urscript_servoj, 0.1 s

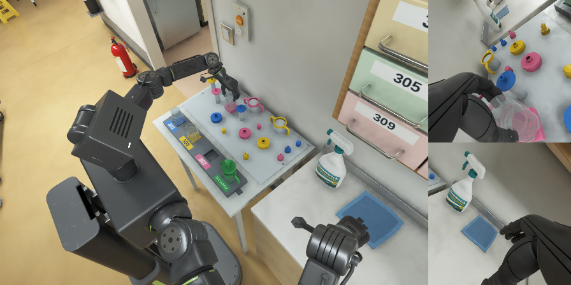R joints -66 75 93 125 87 -81 21, 377 -426 313, 0 0 -100, 100 0 0, 81, tips 13 -10 103, 18 89 104, 3 90 105, -11 90 102, -24 88 86. L joints 75 46 -81 53 119 -68 -74, 609 312 103, 0 0 -100, -33 94 0, 42, tips 12 -9 104, 20 -64 105, 5 -63 105, -8 -34 52, -18 -33 47. Torso joints 768. Base. Camera 101 -452 1009, 26 54 -80, 79 -60 -15
servoj([-1.1441, 1.3167, 1.6188, 2.1885, 1.5206, -1.4053, 0.3689]) # right
rq_move(0) # right
set_thumb([0.013, -0.010, 0.103]) # right
set_index([0.018, 0.089, 0.104]) # right
set_middle([0.003, 0.090, 0.105]) # right
set_ring([-0.011, 0.090, 0.102]) # right
set_little([-0.024, 0.088, 0.086]) # right
servoj([1.3042, 0.8050, -1.4133, 0.9246, 2.0691, -1.1865, -1.2887]) # left
rq_move(123) # left
set_thumb([0.012, -0.009, 0.104]) # left
set_index([0.020, -0.064, 0.105]) # left
set_middle([0.005, -0.063, 0.105]) # left
set_ring([-0.008, -0.034, 0.052]) # left
set_little([-0.018, -0.033, 0.047]) # left
set_torso([0.768])
set_base([0.000, 0.000, 0.0000])

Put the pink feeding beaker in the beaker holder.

servoj([-1.1442, 1.3142, 1.6183, 2.1902, 1.5202, -1.4042, 0.3684]) # right
servoj([1.4155, 0.8816, -1.4184, 1.0776, 2.0500, -1.2442, -1.1486]) # left
rq_move(170) # left
set_thumb([0.014, -0.033, 0.100]) # left
set_index([0.019, -0.050, 0.103]) # left
set_middle([0.004, -0.050, 0.101]) # left
set_ring([-0.008, -0.034, 0.050]) # left
set_little([-0.018, -0.033, 0.045]) # left
set_base([0.000, 0.000, 0.0001])
